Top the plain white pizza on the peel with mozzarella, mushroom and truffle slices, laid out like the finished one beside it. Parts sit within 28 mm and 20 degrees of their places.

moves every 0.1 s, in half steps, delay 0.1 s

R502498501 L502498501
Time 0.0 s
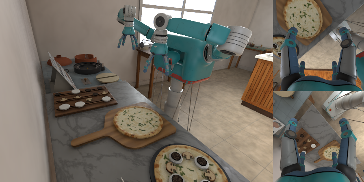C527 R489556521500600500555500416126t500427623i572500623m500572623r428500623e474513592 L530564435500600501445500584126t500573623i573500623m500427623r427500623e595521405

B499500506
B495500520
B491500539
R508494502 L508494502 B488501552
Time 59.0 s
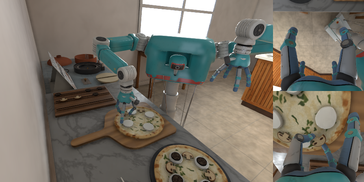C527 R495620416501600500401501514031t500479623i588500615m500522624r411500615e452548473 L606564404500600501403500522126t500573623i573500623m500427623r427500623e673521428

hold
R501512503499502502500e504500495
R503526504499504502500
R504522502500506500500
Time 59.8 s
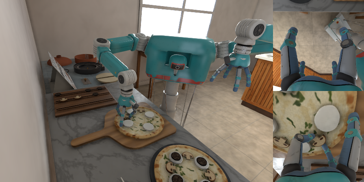C527 R496625416500600500402500518032t500478624i588500615m500523624r411500615e453550472 L606564404500600501403500522126t500573623i573500623m500427623r427500623e674521428

Rt500496500m500503500
Rt500496500m500505500
Rt500495500i504500497r496500497
Ri506500496r495500496
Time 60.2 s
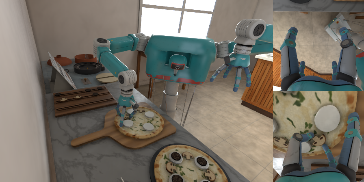C527 R496625416500600500402500518039t500474624i589500615m500526624r411500615e453550472 L606564404500600501403500522126t500573623i573500623m500427623r427500623e674521428

Ri506500495r494500495
Ri504500496
Ri503500497m500500499r497500497
hold
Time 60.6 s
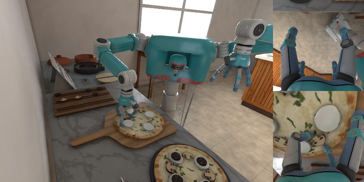C527 R496625416500600500402500518044t500471624i594500610m500528624r405500610e453550472 L606564404500600501403500522126t500573623i573500623m500427623r427500623e674521428

R501496503t500501500
R501486503r499500499
R499472502
R487452505
R470440512t500496499m500504500
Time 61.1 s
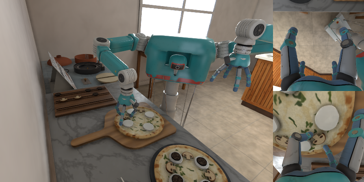C527 R496622416500600500402500518043t500472624i596500609m500528623r404500609e453549472 L606564404500600501403500522126t500573623i573500623m500427623r427500623e674521428

R440448522500494500500t500494499m500506500
R416466530500486500500t500494500
R401482534500482500500
R398492535500480500500e458486564
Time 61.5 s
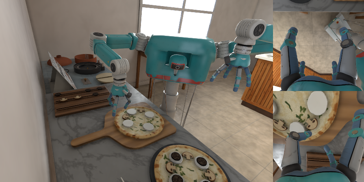C527 R484612420500600500401500513052t500467623i596500608m500533623r404500609e445543481 L606564404500600501403500522126t500573623i573500623m500427623r427500623e674521428

R398496535500478500500e466486561
R398496535500476500500e470490557
R400498536502476501500e474492558
R399494533500478500500
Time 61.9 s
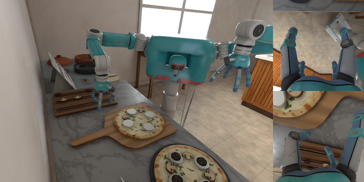C527 R461612427500600500400500496055t500466623i596500608m500534623r404500609e437541495 L606564404500600501403500522126t500573623i573500623m500427623r427500623e673522428

R399500538500478500500
R399496533500478500500
R398498535500478500500
R398496535500476500500
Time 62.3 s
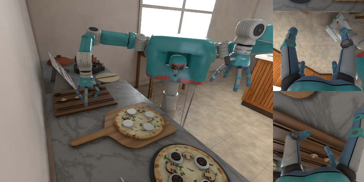C527 R439612435500600500402500480055t500466623i596500608m500534623r404500609e433540505 L606564404500600501403500522126t500573623i573500623m500427623r427500623e673521428

R400496536500476500500
R400498536499476502500
R401498534499478502500e497498510
R405496531500478500500
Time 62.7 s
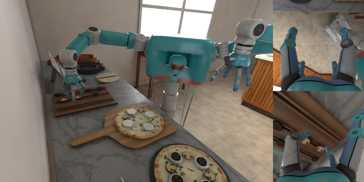C527 R417612442500600500407500463055t500466623i596500608m500534623r404500609e432540512 L606564404500600501403500522126t500573623i573500623m500427623r427500623e673521428

R426494524500476500500
R451498518500478500500
R472498511499484502500
R488498505
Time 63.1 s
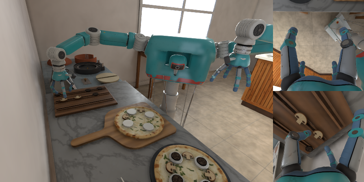C527 R400612447501600500414501449055t500466623i596500608m500534623r404500609e432541511 L606564404500600501403500522126t500573623i573500623m500427623r427500623e674521428

hold
hold
hold
R502522501500498500500
R501548503500496500500
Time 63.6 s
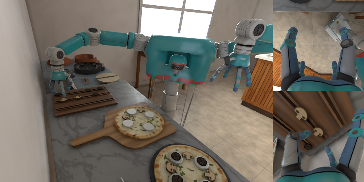C527 R399612448500600500416500446055t500466623i596500608m500534623r404500609e432541511 L606564404500600501403500522126t500573623i573500623m500427623r427500623e674521428

R503558504500496500500
R501550503500496500500
R502534501
R502518501
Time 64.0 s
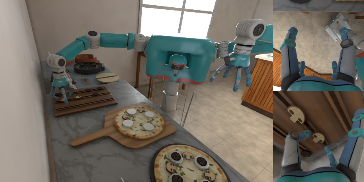C527 R399623448500600500418500443055t500466623i596500608m500534623r404500609e432547510 L606564404500600501403500522126t500573623i573500623m500427623r427500623e674521428

hold
R499500502
Rt500505500m500497501
Rt500512500m500489501
